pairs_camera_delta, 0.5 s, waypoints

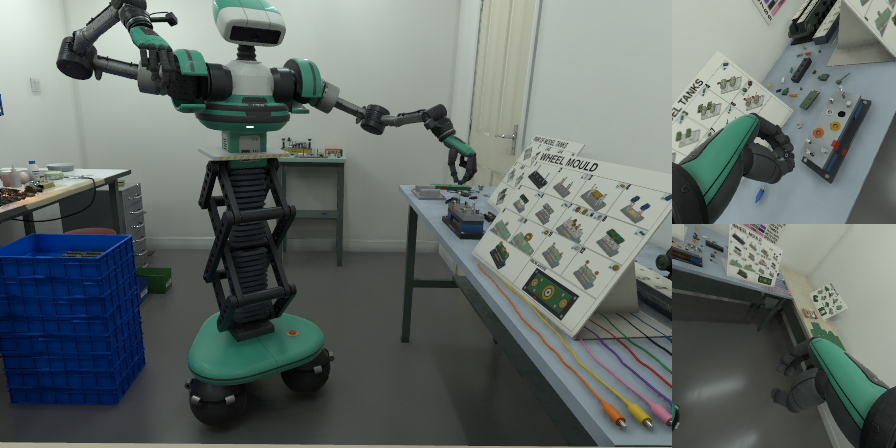R -430 -347 1098, -1 97 25, 73 18 -65, 24, tips 15 27 125, 23 66 126, 6 67 125, -10 40 66, -21 39 59. L 394 -144 1413, -2 97 26, -87 -14 47, 7, tips 15 -36 124, 24 -58 125, 6 -58 126, -10 -42 58, -22 -40 53. Base. Camera 1164, 2 -97 -26

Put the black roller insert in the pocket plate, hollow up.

R: position x=+0 y=+0 z=+0 rotation rx=+0.1 ry=+0.0 rz=+0.0 grip=-1 thumb thumb_x=+0 thumb_y=+0 thumb_z=+0 index index_x=+0 index_y=+0 index_z=+0 middle middle_x=+0 middle_y=-1 middle_z=+0 ring ring_x=+0 ring_y=+0 ring_z=+0 little little_x=+0 little_y=+0 little_z=+0 | L: position x=-16 y=+41 z=-105 rotation rx=+0.1 ry=+0.0 rz=+0.2 grip=-7 thumb thumb_x=-1 thumb_y=-8 thumb_z=-2 index index_x=-1 index_y=+3 index_z=-1 middle middle_x=+0 middle_y=+5 middle_z=-2 ring ring_x=-1 ring_y=-1 ring_z=-2 little little_x=+0 little_y=-1 little_z=-1 | base forward=+0 left=+0 turn_left=+0.0
